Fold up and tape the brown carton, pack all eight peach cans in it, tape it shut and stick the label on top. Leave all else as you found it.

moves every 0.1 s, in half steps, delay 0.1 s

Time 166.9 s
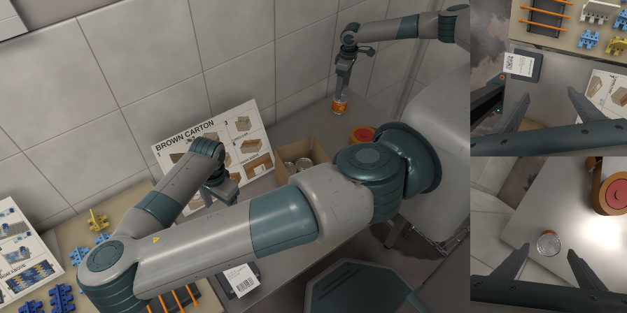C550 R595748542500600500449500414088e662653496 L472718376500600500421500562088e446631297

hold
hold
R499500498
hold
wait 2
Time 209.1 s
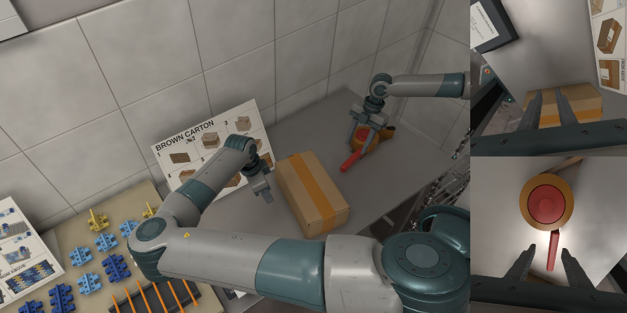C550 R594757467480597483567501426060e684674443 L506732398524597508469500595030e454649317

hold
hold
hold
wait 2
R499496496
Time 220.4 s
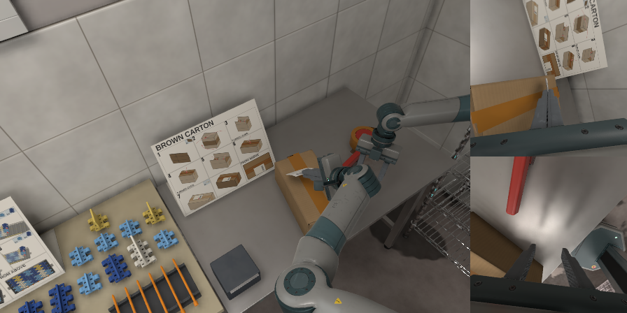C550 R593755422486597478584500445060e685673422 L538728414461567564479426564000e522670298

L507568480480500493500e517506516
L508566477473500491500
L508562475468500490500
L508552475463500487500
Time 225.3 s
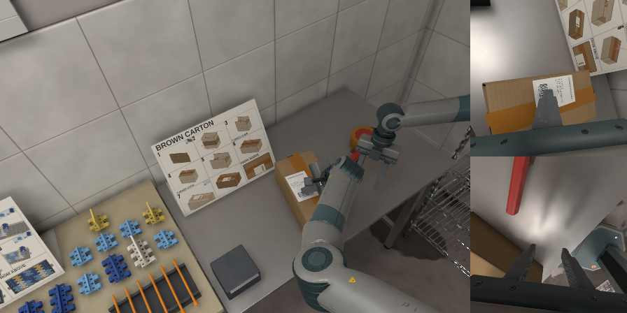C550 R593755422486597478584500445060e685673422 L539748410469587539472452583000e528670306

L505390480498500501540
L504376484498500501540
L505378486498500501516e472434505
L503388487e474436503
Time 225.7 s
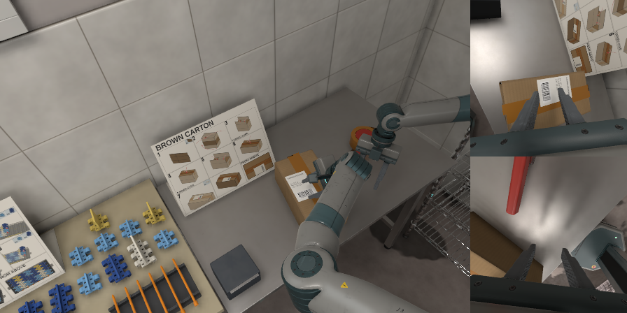C550 R593755422486597478584500445060e685673422 L540732406469587539472453583050e523661305

L502422491
L502458493
hold
hold
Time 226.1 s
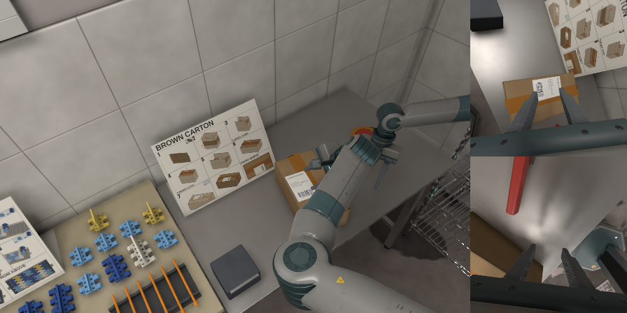C550 R593755421486597478584500445060e685673422 L541720405469587538472453584050e520655305

L499496498
hold
hold
R509460487500500500540 L511476472502500499540
R519422478 L522456449500500500540
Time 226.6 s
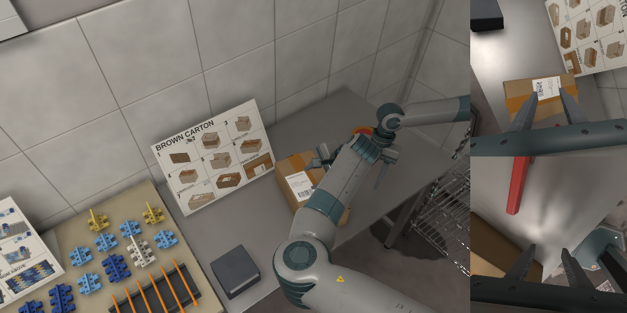C550 R593755421486597478584500445062e685673422 L541720405469587538472453584050e520655305

R528390472 L529438428500500500538
R532380467 L531434421500500500500
R533384468 L531438423
R528396472 L530444432
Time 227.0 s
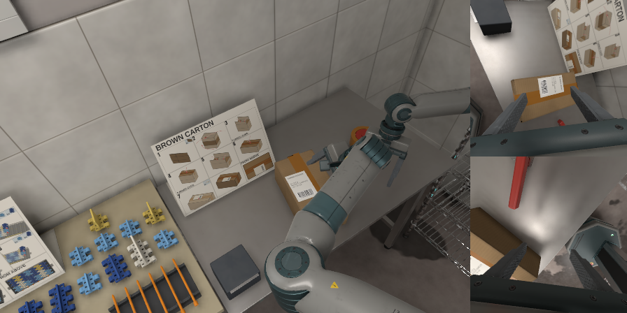C550 R597739417485597479583501445100e692665425 L545711395469587539472453583100e515651300

R520428480 L521462453
L509478473
hold
hold
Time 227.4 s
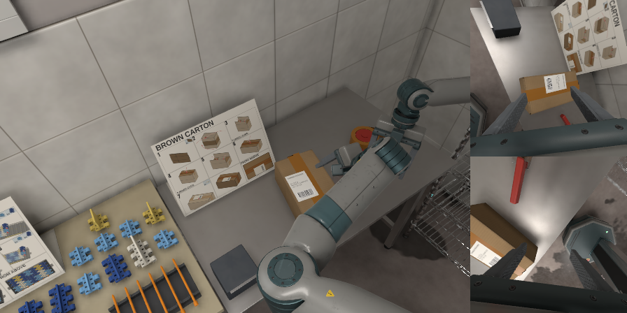C550 R600728415485597479583500445100e695662426 L548705388469587539472453583100e513649298

hold
hold
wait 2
R499498496 L503498497
hold
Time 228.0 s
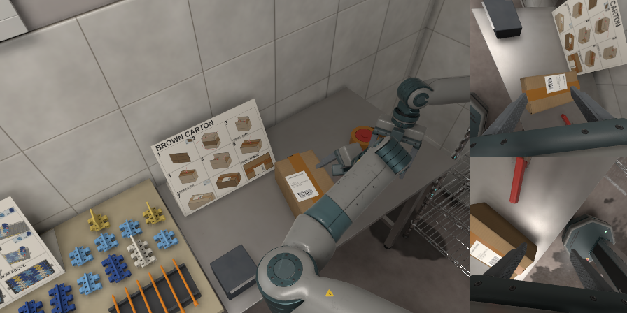C550 R600728415486596478584500445100e695662426 L548705388469587538472453584100e513649298

hold
L501498498
hold
hold
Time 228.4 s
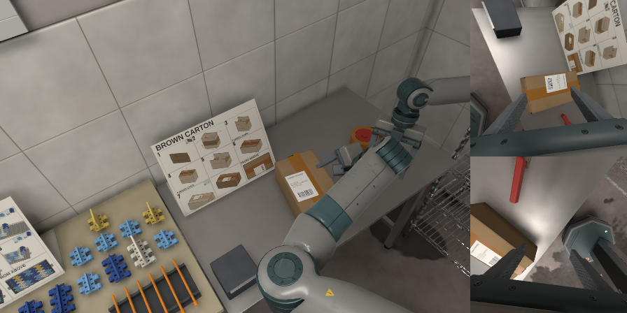C550 R600728415486596478584500445100e695662426 L548705388469587538472453584100e513649298

hold
hold
hold
hold
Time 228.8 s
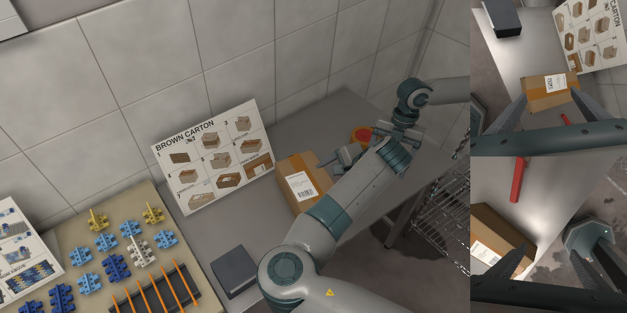C550 R600728415486596478584500445100e695662426 L548705388469587538472453584100e513649298

done
